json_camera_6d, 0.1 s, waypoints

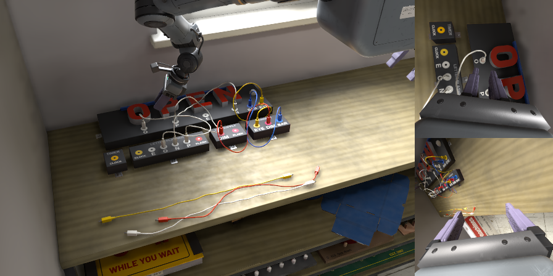R 638 -223 1343, -53 70 49, 84 34 42, 94. L -168 -120 1424, -54 62 56, -1 -68 74, 25. Base. Camera 897, 0 -79 -62
{"right": {"position": [0.638, -0.223, 1.343], "rotation": [-0.125, -0.629, 0.768, 0.841, 0.343, 0.418], "gripper": 0.094}, "left": {"position": [-0.168, -0.120, 1.424], "rotation": [-0.839, -0.393, -0.376, -0.013, -0.677, 0.736], "gripper": 0.025}, "base": [0.000, 0.000, 0.000]}

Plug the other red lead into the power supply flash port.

{"right": {"position": [0.638, -0.224, 1.343], "rotation": [-0.125, -0.629, 0.767, 0.842, 0.342, 0.418], "gripper": 0.094}, "left": {"position": [-0.046, -0.109, 1.370], "rotation": [-0.983, -0.022, -0.181, -0.099, -0.770, 0.630], "gripper": 0.025}, "base": [0.000, 0.000, 0.000]}
